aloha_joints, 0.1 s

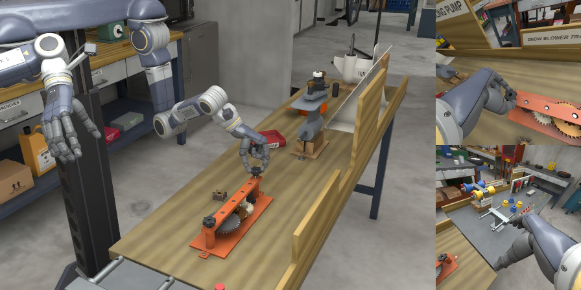R joints 60 91 -72 133 53 -102 122, 443 -220 324, 40 24 -88, 64 -77 8, 96, tips 15 -12 123, 21 106 124, 4 106 125, -13 107 122, -28 104 102. L joints 16 13 -20 105 -18 -83 62, 517 249 104, 28 -20 -94, -58 -82 0, 13, tips 15 -27 124, 15 -65 125, 7 -45 63, -10 -43 56, -22 -42 51. Torso joints 594. Base. Camera 1270 -583 735, -66 60 -44, 68 73 -2
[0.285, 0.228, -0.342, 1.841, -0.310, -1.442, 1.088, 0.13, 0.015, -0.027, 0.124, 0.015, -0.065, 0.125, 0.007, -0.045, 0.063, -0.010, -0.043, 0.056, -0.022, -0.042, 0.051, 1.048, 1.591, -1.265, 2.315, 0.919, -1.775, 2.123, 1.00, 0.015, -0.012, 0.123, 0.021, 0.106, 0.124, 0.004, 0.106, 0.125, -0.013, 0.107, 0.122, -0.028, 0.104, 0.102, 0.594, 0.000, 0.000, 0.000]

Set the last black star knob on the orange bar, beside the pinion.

[0.286, 0.214, -0.341, 1.831, -0.314, -1.419, 1.093, 0.00, 0.016, -0.034, 0.123, 0.016, -0.058, 0.123, 0.007, -0.045, 0.063, -0.010, -0.043, 0.056, -0.022, -0.042, 0.051, 1.048, 1.591, -1.265, 2.315, 0.919, -1.775, 2.123, 1.00, 0.015, -0.012, 0.123, 0.021, 0.106, 0.124, 0.004, 0.106, 0.125, -0.013, 0.107, 0.122, -0.028, 0.104, 0.102, 0.594, 0.000, 0.000, 0.000]
